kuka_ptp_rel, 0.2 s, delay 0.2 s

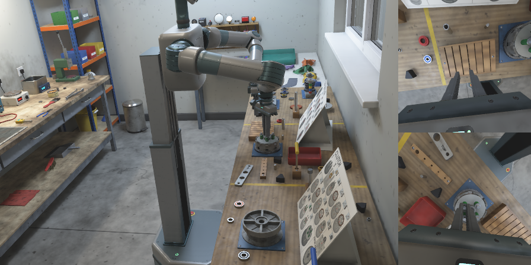R joints 83 17 -118 114 -109 67 -113, 448 -30 114, 0 0 -100, -59 81 0, 9. L joints 73 53 -110 136 58 -75 89, 378 243 129, 0 0 -100, 1 -100 0, 29. Torso joints 918. Base. Camera 543 -1889 953, -22 89 -40, 98 20 -10

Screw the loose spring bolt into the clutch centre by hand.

R: PTP_REL {A1 -2.87, A2 0.94, A3 3.50, A4 -0.09, A5 -1.14, A6 3.30, A7 23.53}
R: GRIP(0.0)
